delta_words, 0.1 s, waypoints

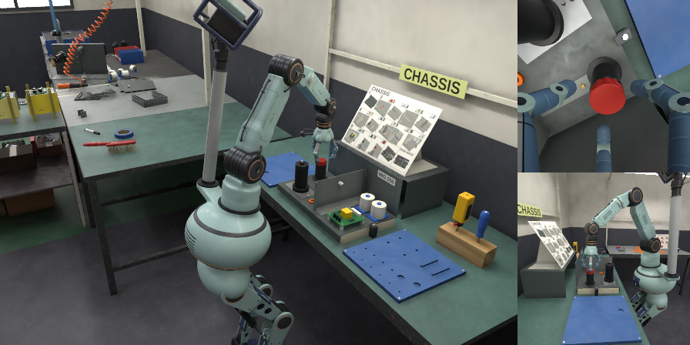R 290 813 1770, 1 100 3, 54 -3 84, 71, tips 0 -44 146, 38 21 146, -38 22 147. Base. Camera 961, 0 45 89, 100 0 0

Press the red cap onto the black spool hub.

R left 29 up 46 near 14 open 18t500491500i508505500m492505500 B500500500
